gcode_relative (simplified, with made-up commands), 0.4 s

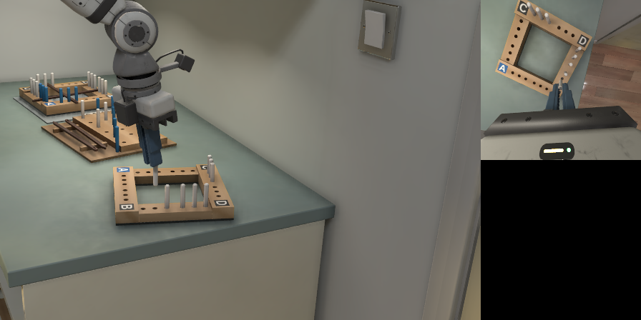R 546 -62 918, 18 3 -98, 18 -98 0, 6. Base. Camera 107 -962 1303, 53 77 -36, 83 -55 5

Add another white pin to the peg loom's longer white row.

G91 G1 X-0.2 Y-1.9 Z-31.2 A0.0 B0.0 C0.0 S0.0
